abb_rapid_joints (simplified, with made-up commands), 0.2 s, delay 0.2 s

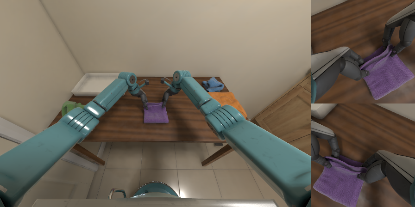R joints 64 1 -35 45 43 -84 35, 578 -47 844, -53 36 -77, 82 1 -57, 1, tips 14 38 124, 21 54 124, 5 55 124. L joints 63 7 -44 54 51 -84 41, 565 55 844, -53 -36 -77, -82 0 57, 3, tips 15 -36 124, 22 -54 125, 5 -55 124. Torso joints 300. Base. Head 0 49. Camera 149 0 1353, 66 0 -75, 0 -100 0
T_ROB_R: MoveAbsJ [63.9,0.9,-35.0,44.7,43.1,-84.4,35.2], v10, fine, tool0;
T_ROB_R: g_MoveTo 1.4;
T_ROB_R: Set_thumb [14.4,38.0,124.0];
T_ROB_R: Set_index [20.9,54.2,124.4];
T_ROB_R: Set_middle [4.6,54.6,124.2];
T_ROB_L: MoveAbsJ [62.6,7.0,-43.6,53.6,50.8,-84.2,41.4], v10, fine, tool0;
T_ROB_L: g_MoveTo 3.3;
T_ROB_L: Set_thumb [14.6,-36.3,123.9];
T_ROB_L: Set_index [21.8,-54.3,124.9];
T_ROB_L: Set_middle [4.6,-54.9,124.2];
Set_torso [300.0];
Set_base [0.0,0.0,0.0];
Set_head [0.0,48.7];

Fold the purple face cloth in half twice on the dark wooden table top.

T_ROB_R: MoveAbsJ [68.0,-1.9,-34.7,33.4,43.3,-81.0,31.5], v300, fine, tool0;
T_ROB_R: g_MoveTo 0.0;
T_ROB_R: Set_thumb [16.8,56.1,116.5];
T_ROB_R: Set_index [20.6,43.6,120.1];
T_ROB_R: Set_middle [4.7,50.7,122.6];
T_ROB_L: MoveAbsJ [64.9,4.5,-43.5,45.9,51.2,-82.4,38.1], v200, fine, tool0;
T_ROB_L: g_MoveTo 0.0;
T_ROB_L: Set_thumb [17.3,-54.4,116.8];
T_ROB_L: Set_index [20.1,-42.5,119.8];
T_ROB_L: Set_middle [4.7,-50.1,122.0];
Set_base [-0.1,0.0,0.0];
Set_head [0.1,48.7];
